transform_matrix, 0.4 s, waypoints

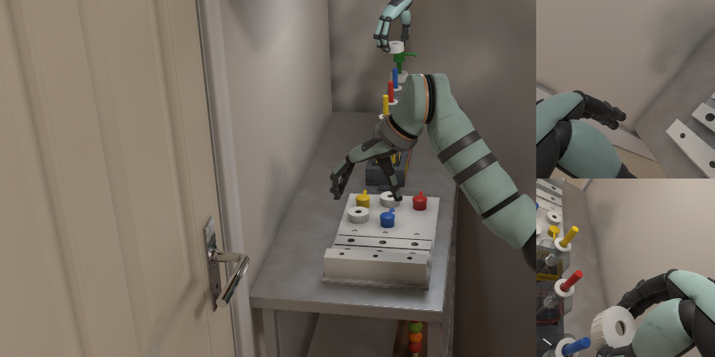R 612 -322 251, 0 0 -100, 58 81 0, 36, tips 12 16 104, 20 64 105, 6 64 105. L 490 292 191, 0 1 -100, -100 -9 0, 81, tips 13 10 103, 18 -89 104, 3 -89 105. Base. Camera 121 1466 828, 38 -81 -44, -92 -39 -7
right matrix: -0.811 0.585 -0.004 0.612 0.585 0.811 0.004 -0.322 0.005 0.001 -1.000 0.251; gripper: 0.036; thumb: 0.012 0.016 0.104; index: 0.020 0.064 0.105; middle: 0.006 0.064 0.105
left matrix: 0.087 -0.996 -0.004 0.490 -0.996 -0.087 0.006 0.292 -0.006 0.003 -1.000 0.191; gripper: 0.081; thumb: 0.013 0.010 0.103; index: 0.018 -0.089 0.104; middle: 0.003 -0.089 0.105
base: 0.000 0.000 0.000

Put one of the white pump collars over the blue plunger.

right matrix: -0.811 0.585 -0.004 0.611 0.585 0.811 0.003 -0.322 0.005 0.000 -1.000 0.205; gripper: 0.021; thumb: 0.013 0.030 0.101; index: 0.019 0.058 0.104; middle: 0.006 0.057 0.103
left matrix: 0.087 -0.996 -0.004 0.491 -0.996 -0.087 0.007 0.292 -0.007 0.004 -1.000 0.190
